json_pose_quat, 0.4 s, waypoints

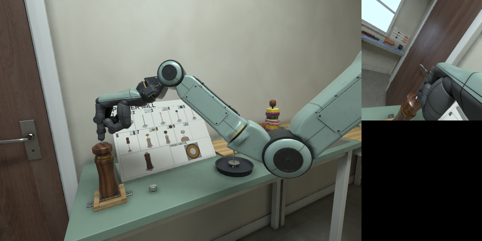R 807 130 202, 37 21 -90, 89 19 41, 0, tips 27 53 97, 23 58 149, 8 52 90, -14 48 80. Base. Camera 404 488 325, 40 -90 -19, -92 -39 -6
{"arm": {"position": [0.807, 0.130, 0.202], "rotation": [0.084, 0.605, 0.765, 0.202], "gripper": 0.000, "thumb": [0.027, 0.053, 0.097], "index": [0.023, 0.058, 0.149], "middle": [0.008, 0.052, 0.090], "ring": [-0.014, 0.048, 0.080]}, "base": [0.000, 0.000, 0.000]}

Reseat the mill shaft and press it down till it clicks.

{"arm": {"position": [0.808, 0.131, 0.197], "rotation": [0.080, 0.607, 0.767, 0.195], "thumb": [0.028, 0.053, 0.097], "index": [0.023, 0.056, 0.148], "middle": [0.007, 0.053, 0.090]}}
